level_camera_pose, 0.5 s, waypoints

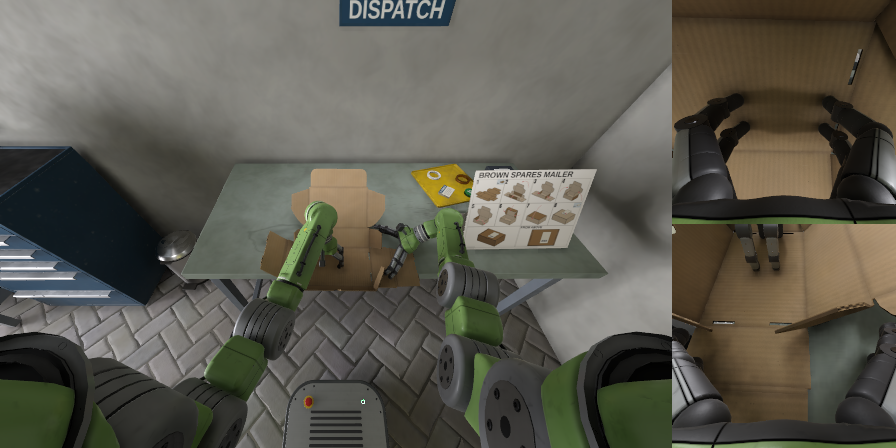R 163 709 464, -79 61 -4, -4 0 100, 126, tips 18 -101 127, 18 102 129, -18 102 129, -18 -102 129. L -41 719 427, 1 100 2, -100 1 2, 87, tips 18 50 146, 18 -53 146, -18 -50 146, -18 52 146. Base. Head 0 50. Camera 736, 0 76 64, 100 0 0
R541677366421561496496500600126t500500500i500500500m500500500r500500500 L490680357501600502400501502087t500500500i500500500m500500500r500500500 B500500500 E500500

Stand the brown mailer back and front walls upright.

R534679361421560491488498599126 L489684356500600501400500502089t500501500i500497502r500501502
